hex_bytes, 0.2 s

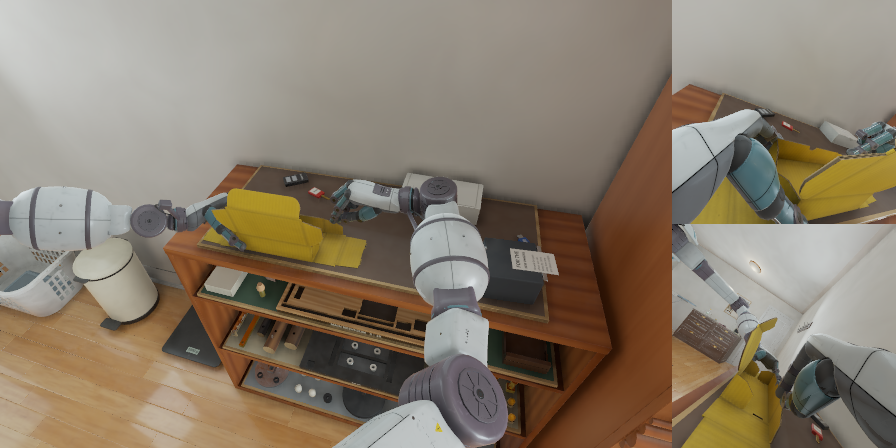R -30 624 706, -68 71 19, -69 -70 19, 0, tips 14 51 152, 27 58 153, 9 55 88. L -255 673 741, 85 46 -23, -29 6 -95, 108, tips 21 13 151, 29 -121 156, 5 -111 155. Base. Camera 715, -3 68 74, 100 5 0

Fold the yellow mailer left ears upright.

67377D870800800800FF480A81F8008027E17F5800800800800800800800800800371800800800800800800800800800800800800
